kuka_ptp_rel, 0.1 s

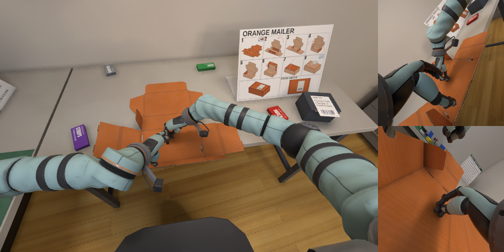R joints 54 30 -60 73 109 -53 -39, 494 -5 9, 2 18 -98, 10 98 18, 0, tips 11 52 100, 18 36 99, 4 35 99. L joints 54 43 -71 135 42 -95 99, 371 30 113, 18 -8 -98, -86 47 -20, 62, tips 12 -2 104, 18 -77 105, 3 -76 106. Torso joints 286. Base. Head -8 49. Camera 109 -12 586, 59 -10 -80, -15 -99 1

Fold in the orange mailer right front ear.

R: SET_thumb({thumb_x 2.0, thumb_y 10.1, thumb_z -5.0})
R: SET_index({index_x -1.2, index_y -5.5, index_z -1.8})
R: SET_middle({middle_x 1.0, middle_y -2.8, middle_z -1.0})
L: PTP_REL {A1 -0.53, A2 -3.53, A3 0.94, A4 -1.93, A5 2.32, A6 -5.73, A7 4.33}
L: GRIP(63.0)
